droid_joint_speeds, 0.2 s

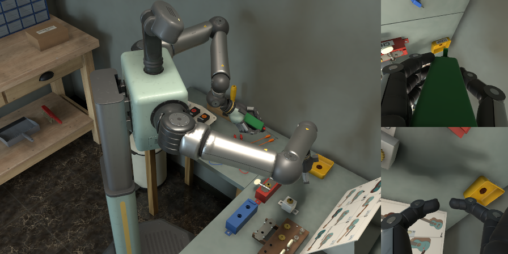R joints 82 38 -97 89 -63 -19 68, 639 -194 104, 32 5 -95, 32 93 16, 13, tips 0 -16 129, 23 102 129, 0 15 131, -23 102 129. L joints 97 23 -115 134 -71 -63 51, 504 43 214, 76 -23 -60, 60 60 53, 36, tips 0 27 144, 23 -24 146, 0 -27 146, -23 -24 146. Torso joints 795. Base. Camera -156 -1132 1346, 22 72 -66, 96 -28 2

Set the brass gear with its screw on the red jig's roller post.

[0.06, 0.24, -0.01, 0.15, -0.58, 0.50, 0.70, 0.89, 0.000, 0.000, 0.000, 0.000, 0.000, 0.000, 0.000, 0.000, 0.000, 0.000, 0.000, 0.000, 0.00, 0.00, 0.00, 0.00, 0.01, 0.00, -0.01, 0.83, 0.000, 0.000, 0.000, 0.000, 0.000, 0.000, 0.000, 0.000, 0.000, 0.000, 0.000, 0.000, 0.001, 0.000, 0.000, 0.00]
